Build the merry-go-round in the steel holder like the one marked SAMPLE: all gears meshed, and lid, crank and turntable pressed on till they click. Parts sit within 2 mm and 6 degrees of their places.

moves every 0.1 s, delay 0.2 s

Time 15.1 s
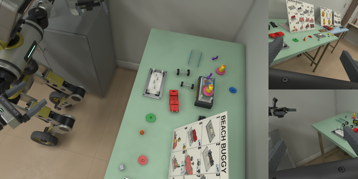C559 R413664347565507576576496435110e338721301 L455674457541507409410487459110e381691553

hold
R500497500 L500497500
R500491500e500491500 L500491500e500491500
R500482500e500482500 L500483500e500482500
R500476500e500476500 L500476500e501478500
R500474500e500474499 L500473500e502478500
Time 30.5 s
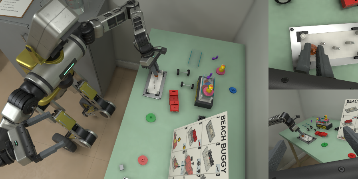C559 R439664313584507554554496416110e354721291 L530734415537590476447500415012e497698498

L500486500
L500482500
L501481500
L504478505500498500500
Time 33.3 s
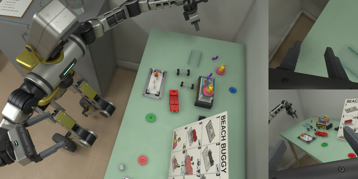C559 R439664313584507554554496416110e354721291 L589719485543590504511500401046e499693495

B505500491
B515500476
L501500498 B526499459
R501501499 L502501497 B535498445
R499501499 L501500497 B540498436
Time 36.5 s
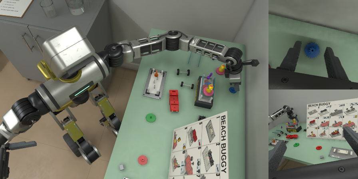C559 R428664285598507520520496402110e340721295 L629731393541590489475500403042e548697438

L499505499500488502496
L499507499500486503500
L499508500500486503497
L500508501501488502500
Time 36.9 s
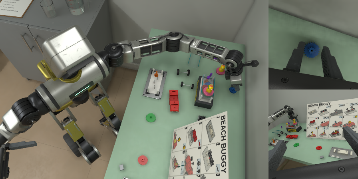C559 R428664285598507520520496402110e340721295 L629733393540591494487500401033e549697435

L500507501501489502500
L499507500500491502500
L499507501500493501497
L500508501
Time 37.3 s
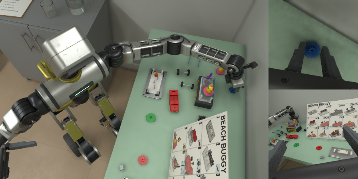C559 R428664285598507520520496402110e340721295 L629736393537593502505500400030e550698431

L500508499
hold
L500501500
hold
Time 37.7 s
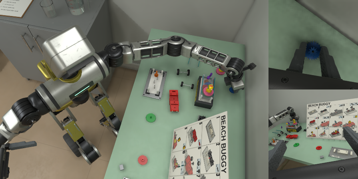C559 R428664285598507520520496402110e340721295 L629739393536593505512500401027e550699430

L500500500500500501473
hold
L500500499500500500500
hold
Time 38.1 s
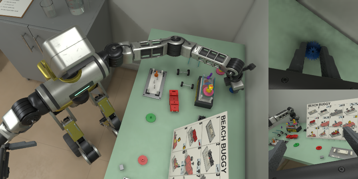C559 R428664285598507520520496402110e340721295 L629740393536593505512500401022e550699430

L500497501
L500490501
L500483500
L500477499
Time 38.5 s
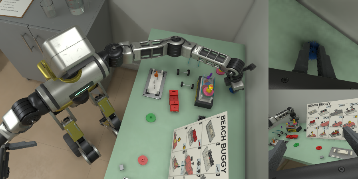C559 R428664285598507520520496402110e340721295 L629739393536593505512500401016e550699430

L500480500
hold
hold
hold
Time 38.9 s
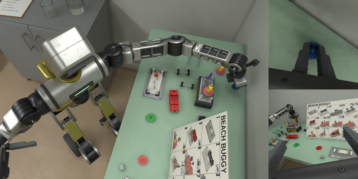C559 R428664285598507520520496402110e340721295 L629731393536593504512500401016e550696429

L500500500
L499496500
L498489502
L493480505500501500500
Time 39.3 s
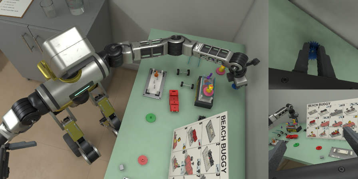C559 R428664285598507520520496402110e340721295 L629731393536593505512500401016e550696429

L485472509500502500500
L475467510500504500500
L466467509500508500500
L459470507500511501500
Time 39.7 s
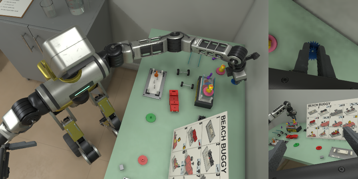C559 R428664285598507520521496402110e340721295 L624721396536593504510500400016e549694432

L454473505500513501500
L452478502500514501500
L450482499500514501500
L449487495500515501500
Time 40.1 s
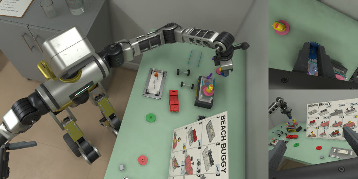C559 R428664285598507520521496402110e340721295 L606708398537593498493501400016e545693445

L449491490500517501500
L453497486500518501500
L460503482500518501500
L470510478500518502500
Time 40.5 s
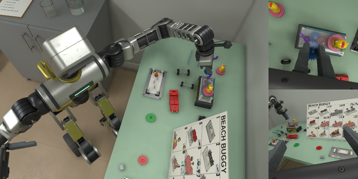C559 R428664285598507520521496402110e340721295 L585703395535593490470501405016e540693454

L480516476500518501500
L490520477499516501500
L498520481499513501500
L502518486500510500500
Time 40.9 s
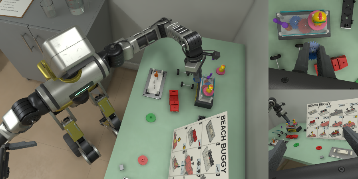C559 R428664285598507520520496402110e340721295 L574708386531593481446501416016e539693456

L503514491500507500500
L502509496
L501504499499501500500
hold
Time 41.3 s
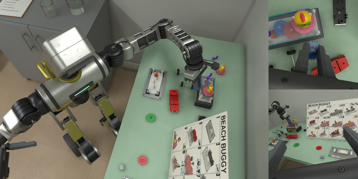C559 R428664285598507520520496402110e340721295 L574715381527593477436500423016e539694456

L500500500500501500500
hold
hold
B498500501
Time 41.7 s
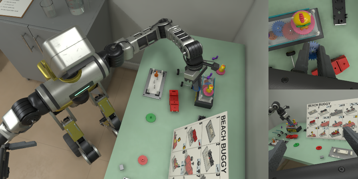C559 R428664285598507520520496402110e340721295 L574716381527593476435500424016e539694456

B490500505
B476500512
B461499519
B451499523
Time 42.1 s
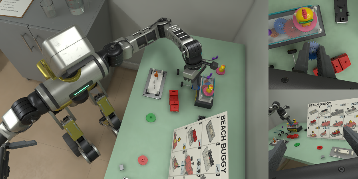C559 R427665287597507521522496402110e340721296 L573716384527593477436500424016e538694458

B449499524
L500500501 B455499521
B469499515
L500501498 B486500507
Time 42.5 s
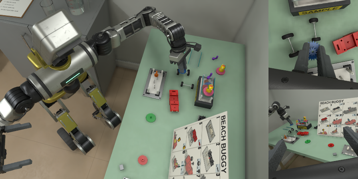C559 R421664301596507527527496404110e333721305 L561716406529593478440500420016e520694479

hold
hold
hold
hold
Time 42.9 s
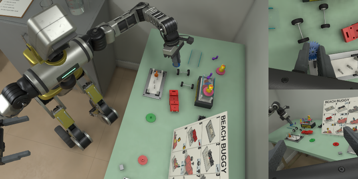C559 R418664307595507529530496405110e330721308 L555716416529593479442500418016e512694488

hold
L497497499500502500500
L492494498500504500500
L483497494500508500500
L474503492500512500500
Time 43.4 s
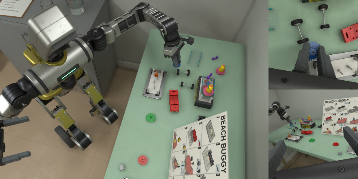C559 R418664307595507529530496405110e330721308 L554715416529593479442500419016e512694487

L467509490500514500500
L463514488500515500500
L465518489500515501500
L470520491500513501500
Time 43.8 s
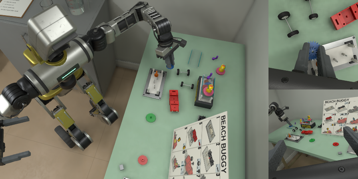C559 R418664307595507530530496405110e330721308 L544716412526593475430500429016e510694489

L481521495500508501500
L493520498
L499516500
L500512500
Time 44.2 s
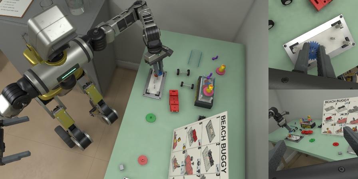C559 R418664307595507530530496405110e330721308 L532725408521593471418500443016e508694492

L500507500
L500503500
hold
hold
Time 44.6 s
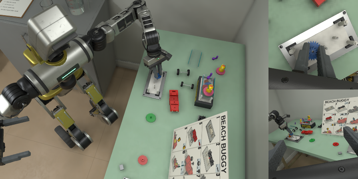C559 R418664307595507529530496405110e330721308 L531730408520593471418500443016e507694493

hold
L500501499
L500503498
L500505499
L500505500
L500503500
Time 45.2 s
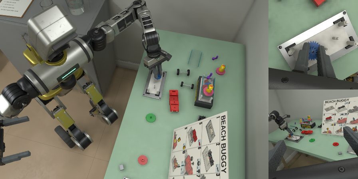C559 R418664307595507529530496405110e330721308 L531731408520593471418500443016e507695493

hold
L500501500
hold
hold
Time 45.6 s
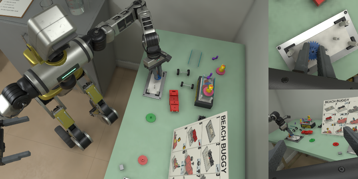C559 R418664307595507529530496405110e330721308 L531732408520593471418500443016e507695493

hold
L500502500
L500504500
L500505500
L500504500
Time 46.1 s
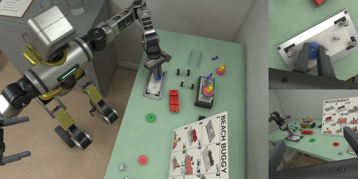C559 R418664307595507529530496405110e330721308 L531733408520593471418500443016e507695494

L501503500
hold
L500500500
hold
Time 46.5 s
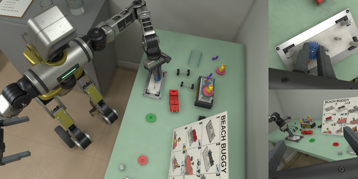C559 R418664307595507529530496405110e330721308 L531734408520593471418500443016e506695494

hold
L500500500
hold
L500501500
L500502500
L500502500
L500501500500500500514
L500501500500500500505
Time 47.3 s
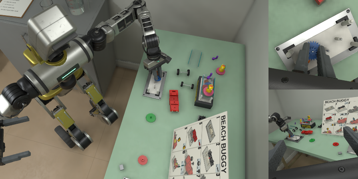C559 R418664307595507529530496405110e330721308 L532735408520593471418500443016e506695494

hold
hold
L500499500
L500493500
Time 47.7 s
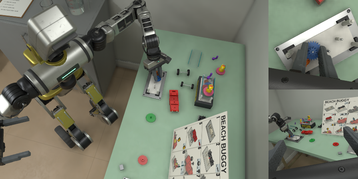C559 R418664307595507529530496405110e330721308 L532735408520593471418500443021e506695494

L500487500
L500483500
L500481500
L500480498
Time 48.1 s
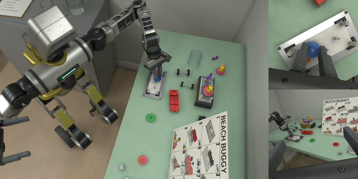C559 R418664307595507529530496405110e330721308 L531732408520593471418500443021e506695494

L498479493500501500503
L496479480
L493480467499501499506
L491485456e529498455
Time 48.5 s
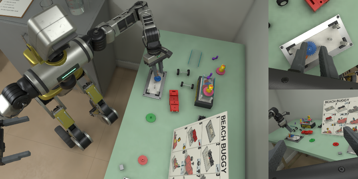C559 R418664307595507529530496405110e330721308 L531724407520593470418500443023e509695491

L490490450499501499504
L489494447
L488496447499501500504
L489498448498501499500
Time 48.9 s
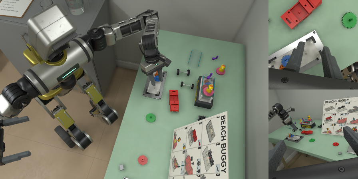C559 R418664307595507529530496405110e330721308 L527717386521593469417500445033e522694472

L489499448498501499505
L489500448e504494447
L488501447499501499503e500493448
L489502447499502499500
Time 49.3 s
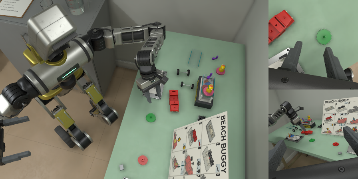C559 R418664307595507529530496405110e330721308 L522716364521592467416500446042e528693449

L489503448
L489504448498501500500
L489505448498501499500
L489507448498501499500
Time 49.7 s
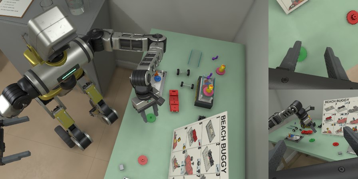C559 R418664307595507529530496405110e330721308 L518717344521592467415500447045e527691426

L490509448498501499500
L490512450
L491516455499501499500
L494519466499502499500
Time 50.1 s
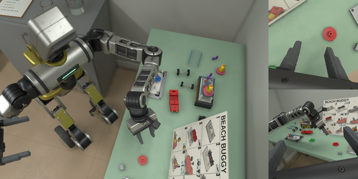C559 R418664307595507529530496405110e330721308 L513720318522591465415500448045e521691407

L496521477
L499518488
L500515496499500500500
L500509499
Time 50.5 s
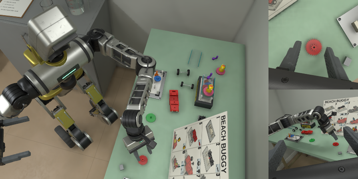C559 R418664307595507529530496405110e330721308 L511727306522591464414501450045e513693394

L500504500
L500501500
hold
hold
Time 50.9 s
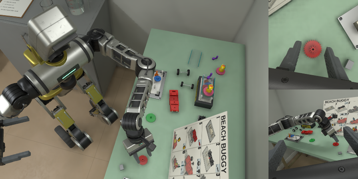C559 R418664307595507529530496405110e330721308 L510732305522590463414500450045e513695394

L500504499500502500491
L499508498500505500484
L499514498500507501500
L499516499500507501497
L500514499
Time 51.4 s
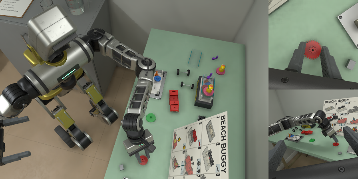C559 R418664307595507529530496405110e330721308 L510734304520591462411500454029e513696394

L500511500
hold
L500502500
hold
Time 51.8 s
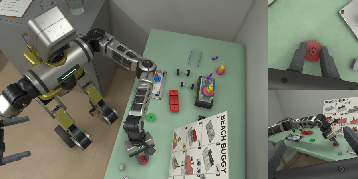C559 R418664307595507529530496405110e330721308 L510740304517591462409500458026e514700395

L500500500500500500473
hold
hold
hold
L500497500
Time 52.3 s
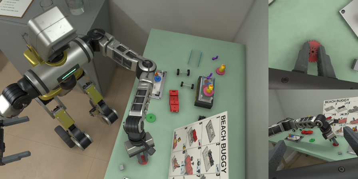C559 R418664307595507529530496405110e330721308 L510740304517591461409500458016e514700395

L500491500
L500483500
L500477500
L500480500
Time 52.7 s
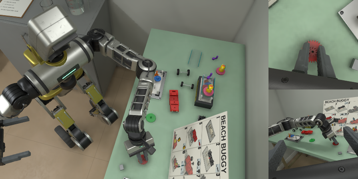C559 R418664307595507529530496405110e330721308 L510737304517591462409500458016e514699395

L499490500
hold
L500500500
hold
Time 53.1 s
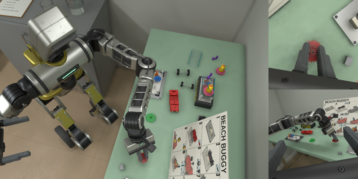C559 R418664307595507529530496405110e330721308 L510731304517591461409500458016e513695395

L501496501
L501489504500498500500
L502483512500494500500
L505480523500488500500
L508481534500484500500
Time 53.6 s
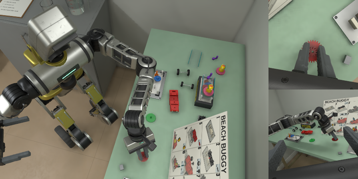C559 R418664307595507529530496405110e330721308 L510728305518591462410500456016e513694395

L509484542500482500500
L510488548500482500500
L510491551501481500500
L511492552501481500500
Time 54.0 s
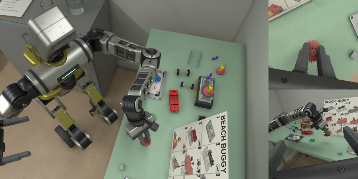C559 R418664307595507530530496405110e330721308 L513720321527590466423499436016e519691403

L510493552501481500500e512490534
L510495553501481501500e510485537
L510496554501481501500e508483541
L511498555501481501500e505482544
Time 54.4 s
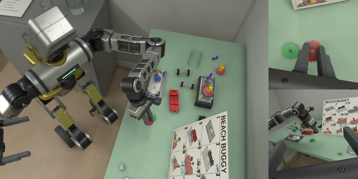C559 R418664307595507530530496405110e330721308 L517717340535590474441499420016e525688418

L510498555501481500500e502482544
L509499554501480500500e499483544
L509500554501480501500e498492543
L510502554501481501500e497501543
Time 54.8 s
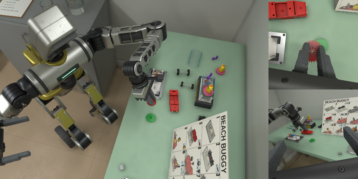C559 R418664307595507530530496405110e330721308 L521715363540590484465499406016e527681437

L510504554501481501500e494500544
L509508552501481500500e492502542
L507512548500482500500
L506517538500485500500
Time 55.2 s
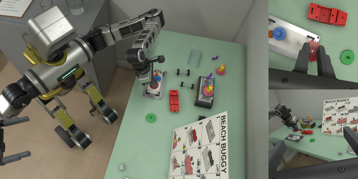C559 R418664307595507530530496405110e330721308 L525716389542591498497499400016e525679455

L504521525501491501500
L502522513501496500500
L501519504
L500512500
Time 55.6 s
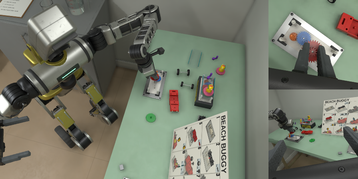C559 R418664307595507530530496405110e330721308 L527723403542591505514499401016e522684469

L500506500
hold
hold
hold
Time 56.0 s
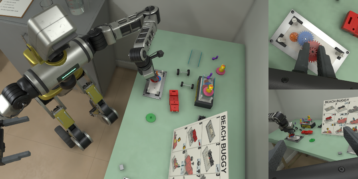C559 R418664307595507529530496405110e330721308 L528729404542590506515500401016e522686470

hold
hold
L500500499
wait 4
L500502499
L500504499
L500505500
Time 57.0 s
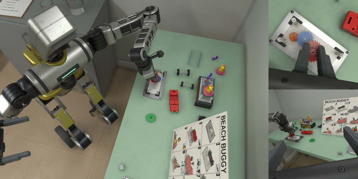C559 R418664307595507529530496405110e330721308 L528729404542590506515500401016e522686470

L500503500
hold
hold
L500500500
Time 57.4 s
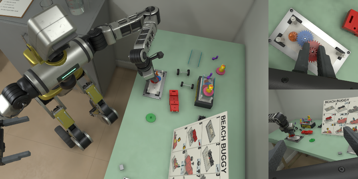C559 R418664307595507529530496405110e330721308 L528731404542590506515500401016e522687470

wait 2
L500502500
L500504500
L500505500
L500505500
L500504500
